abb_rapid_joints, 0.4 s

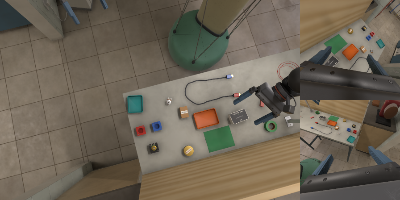R joints 35 44 -13 119 89 -83 137, 711 -238 327, 28 74 -61, 95 -13 27, 110. L joints -19 66 16 140 48 -62 -133, 587 426 202, 72 -15 -68, -1 -98 20, 110. Torso joints 759. Camera 875 174 974, -10 -9 -99, -65 76 0
T_ROB_R: MoveAbsJ [34.5,43.8,-13.1,118.7,88.6,-83.4,137.3], vmax, fine, tool0;
T_ROB_R: g_MoveTo 110.0;
T_ROB_L: MoveAbsJ [-19.4,65.8,16.2,139.6,48.0,-62.0,-132.9], vmax, fine, tool0;
T_ROB_L: g_MoveTo 110.0;
Set_torso [758.6];

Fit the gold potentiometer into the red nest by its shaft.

T_ROB_R: MoveAbsJ [34.3,43.9,-13.2,118.7,88.5,-83.2,137.1], vmax, fine, tool0;
T_ROB_L: MoveAbsJ [-20.8,63.8,13.4,138.3,44.2,-59.5,-133.8], vmax, fine, tool0;
Set_torso [794.3];
